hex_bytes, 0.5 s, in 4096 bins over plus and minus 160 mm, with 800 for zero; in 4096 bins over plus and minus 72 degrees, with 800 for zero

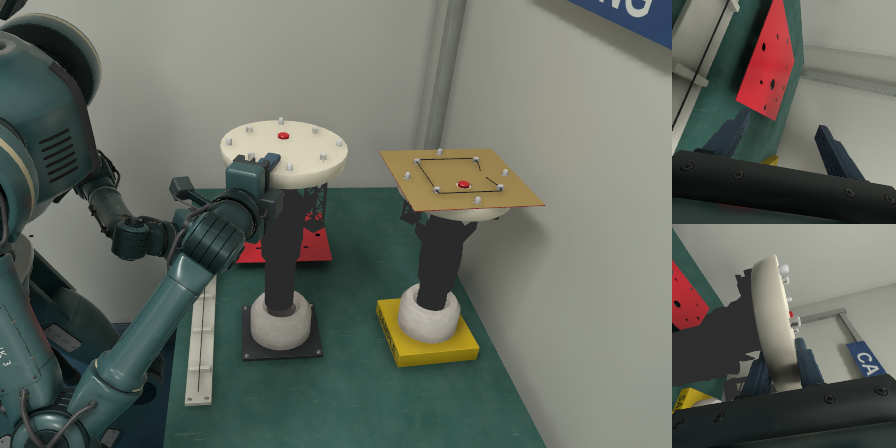R -67 415 792, 25 1 97, 1 -100 1, 27. L -182 695 1019, 72 32 62, 30 -94 15, 80. Base. Camera 1505, 4 54 84, 100 -7 0

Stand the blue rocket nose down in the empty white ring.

7FF8017F77F88017FEFF98597C381882A821795458800800800
